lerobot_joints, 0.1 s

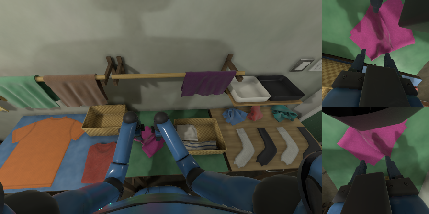R joints -27 12 95 3 -102 -66, 474 -2 860, 6 10 -99, 100 6 7, 58. L joints -12 8 101 5 -104 -74, 484 114 862, 7 -9 -99, -100 -6 -6, 55. Torso joints 707. Base. Head -3 52. Camera 106 -4 1626, 62 -3 -78, -5 -100 0
{"right_j1.pos": -26.8, "right_j2.pos": 12.0, "right_j3.pos": 95.3, "right_j4.pos": 3.5, "right_j5.pos": -101.5, "right_j6.pos": -66.2, "right_grip.pos": 62, "left_j1.pos": -11.8, "left_j2.pos": 7.5, "left_j3.pos": 101.4, "left_j4.pos": 4.5, "left_j5.pos": -103.8, "left_j6.pos": -73.7, "left_grip.pos": 59, "t1.pos": 706.8, "forward.pos": 0.0, "left.pos": 0.0, "turn_left.pos": 0.0, "pan.pos": -3.0, "tilt.pos": 51.6}

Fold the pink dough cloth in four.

{"right_j1.pos": -27.7, "right_j2.pos": 10.6, "right_j3.pos": 97.1, "right_j4.pos": 2.6, "right_j5.pos": -101.5, "right_j6.pos": -58.1, "right_grip.pos": 66, "left_j1.pos": -11.8, "left_j2.pos": 8.9, "left_j3.pos": 99.7, "left_j4.pos": 4.1, "left_j5.pos": -104.1, "left_j6.pos": -80.9, "left_grip.pos": 59, "t1.pos": 706.7, "forward.pos": 0.1, "left.pos": 0.0, "turn_left.pos": 0.0, "pan.pos": -3.0, "tilt.pos": 51.6}
